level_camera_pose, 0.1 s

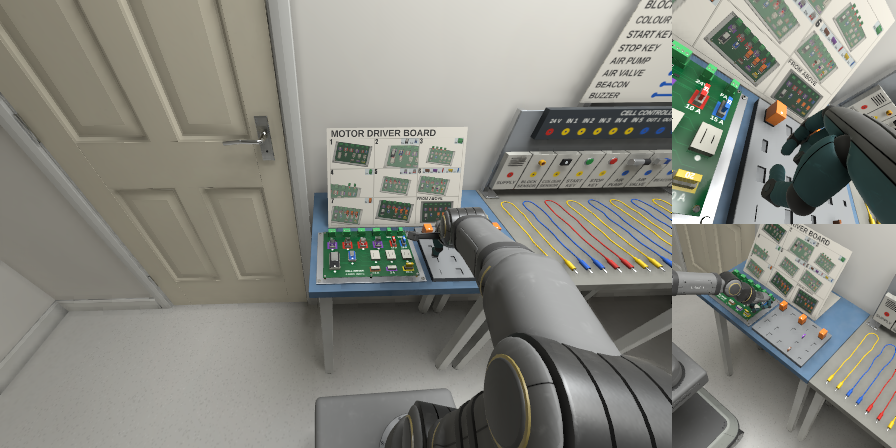R 253 475 437, 3 100 6, 36 -6 93, 6, tips 15 26 90, 15 53 91, 6 37 62. Base. Camera 550, 0 67 74, 100 0 0
R563619359503600506536494593006t500500500i500500500m500500500 B500500500

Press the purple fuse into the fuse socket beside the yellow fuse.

R571618362503600505554495584006
